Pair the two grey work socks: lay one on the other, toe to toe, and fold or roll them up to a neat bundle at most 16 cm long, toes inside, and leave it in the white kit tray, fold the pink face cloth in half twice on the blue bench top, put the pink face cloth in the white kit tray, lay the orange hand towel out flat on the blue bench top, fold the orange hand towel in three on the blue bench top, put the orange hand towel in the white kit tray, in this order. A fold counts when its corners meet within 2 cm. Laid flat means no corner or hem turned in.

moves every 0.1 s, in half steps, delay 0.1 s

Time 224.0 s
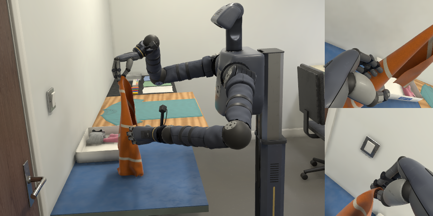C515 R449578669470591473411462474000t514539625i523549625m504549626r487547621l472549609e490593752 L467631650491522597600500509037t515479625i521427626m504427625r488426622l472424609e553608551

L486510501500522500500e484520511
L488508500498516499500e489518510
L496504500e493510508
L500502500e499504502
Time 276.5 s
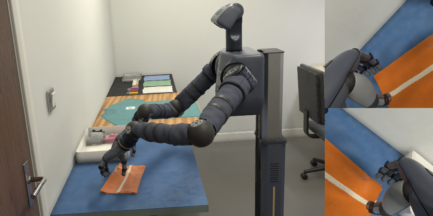C515 R449671671500600494400500497052t515513624i521580626m504581625r487581622l473583609e512637745 L443671625501600505597501474052t515487624i521420625m504420625r487419622l473417609e527611564

R504536493 L505536503503504499500
R501534498 L503532502
R500530500 L502530501
R500528500500498500500 L502528501
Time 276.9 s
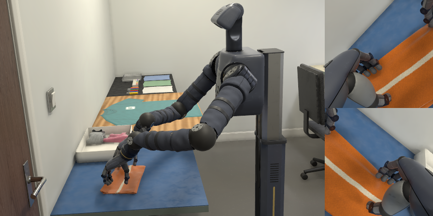C515 R449679669500600493400499495052t515513624i521580626m504581625r487581622l473583609e514640745 L444679626501600507596501472052t515487624i521420625m504420625r487419622l473417609e527614566

R501516498 L500516500
R502504501
L500500500
hold
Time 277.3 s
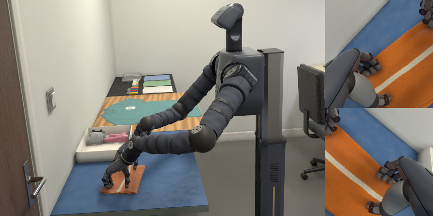C515 R449682669500600493400499494052t515513624i521580626m504581625r487581622l473583609e515640745 L444682626501600507596501472052t515487624i521420625m504420625r487419622l473417609e527615566

R500500500
R500502500 L500502500
R500504500 L500504500
R500504500
R500504500 L502502501
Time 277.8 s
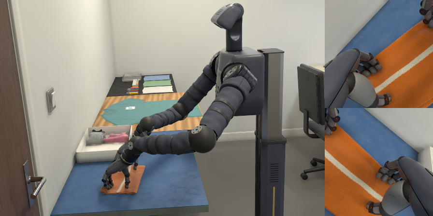C515 R449683669500600493400499494052t515513624i521580626m504580625r488581622l473583609e515640745 L444683626501600507596501472052t515487624i521420625m504420625r487419622l473417609e527615566

R500504500 L500504500
R500504500 L500504500m500499500
Rm499500500 L500504500
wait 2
L500504500
Rt500508500i500492500m500493501r500492500l500492500 Lt500492500i500508500m500507501r500508500l500508500
R500506500t500512500i500488500m500488500r500488500l500487500 Lt500488500i500512500m500511500r500512500l500512500
Rt500512500i500487500m500488500r500488500l500488500 L500506500t500488500i500512500m500512500r500512500l500512500
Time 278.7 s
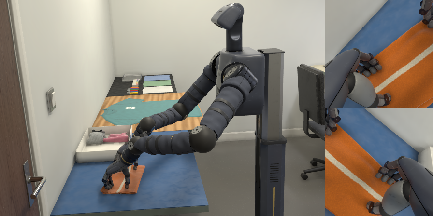C515 R449683669499600493400499494046t515516625i521576626m504578625r487577622l472579609e515640745 L444683626501600507596501472046t515484625i521423626m504422625r487423622l473421609e527615566

Rt500509500i500493500m500495500r500494500l500495500 Lt500491500i500506500m500505500r500505500l500505500
R499508502t500504500m500496500r500496500l500497500 Lt500496500i500504500m500505500r500503500l500503500
R499508502t500500499i500498499m500499500r500497500l500497500 Lt500499500i500501500m500501500r500503500l500502500
Rt500506499i500494499m500497500r500493500l500493500 L501508498t500494498i500505499m500503499r500507500l500506500
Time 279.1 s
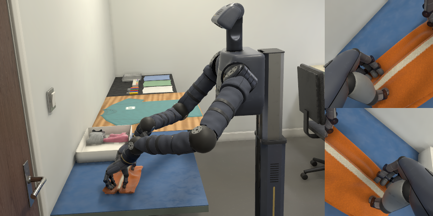C515 R449683669499600492400499494028t515525625i521567626m504569625r488568622l472570609e515640745 L444683626501600507596501472028t515475625i521433626m504431625r487432622l472430609e527616567

Rt501513497i500491498m500496499r500494500l500494500 Lt501487497i500508498m500504499l500506500
Rt501517496i499490498m500495499 Lt502482495i500510497m500505499
R502508501m500495499r500497500l500497500 Lt501487496r500502500
R502508501t500504499i500497499m500497500r500497500l500497500 L501506498t500494498i500504499m500503500r500503500l500502500
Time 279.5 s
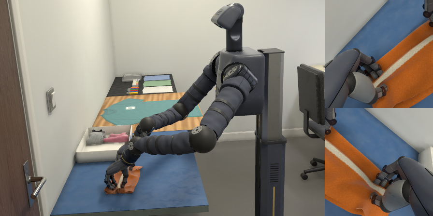C515 R449683669499600492400499494010t516537622i521558624m504565624r488561622l472563609e515640744 L444683626501600507596501472011t516464622i521440624m505435624r487438622l472436609e527616567

Rt500498501i500499500 L501508498t499500501i500501501m500501501l500502500
Rt499496502m500499501r500498500l500498500 Lt499503502i500499501l500502500
Rt499496502i500500501r500498500l500498500 Lt499503502r500502500l500502500
Rt499496501 Li500500501r500503500l500503500
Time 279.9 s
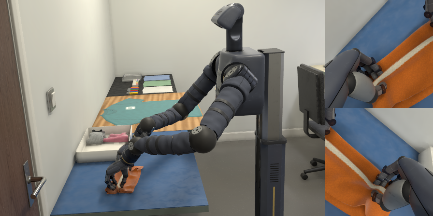C515 R449683669499600492400498494011t516534623i521558625m504563624r488558622l472559609e515640744 L444683626501600507596501472011t516465623i521441624m505437624r487440622l472439609e527616567

Rm500499501r500498500l500498500 L501508498t499502501i500500501
Rr500498500 Lm500500501r500503500l500502500
Ll500502500
Rt500498501 Lm499501500r500503500
R501510503 Lt500502500
hold
Rr500499500l500499500 Lm500500501
hold
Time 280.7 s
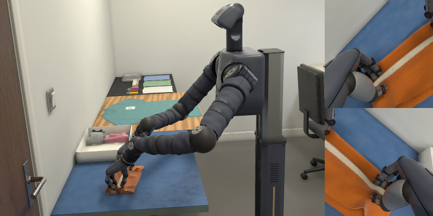C515 R449683669499600492400498494013t516532624i521558625m504562624r487556622l472557609e515640744 L444683626501600507596501472012t516468624i521441625m504439625r487444622l472442609e527616567

Rt500502500i500498500m500499501 Lt500497500i500502500m500501501
Rt500508498i500495499m500498500 Lt500492498i500505499m500502500
R502508501t501514496i500492498m500496499 Lt501486496i499508498m500503499
Rt501515495i500492497m500495499r500498500l500499500 Lt501485495i499508497m500504499r500502499l500501500
hold
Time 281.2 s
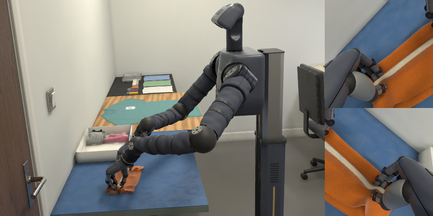C515 R449683669499600492400499494006t516537623i521555625m504560624r487555622l472557609e515640744 L444683626501600507596501472005t516463623i520445624m504441624r487445622l472443609e527616567

R501508503i499492497l500498500 Lt500488496i500506498l500502500
Rm500497499r500498499 Lm500503499
Lt500488496r500501500
Rt500513496 L499510497i500507498m500504499
R499508502i500491497 Lt500488496
Rr500498500 Lt500487496r500501500l500501500
Rm500497500l501499500 L502508497i499507497r500502500
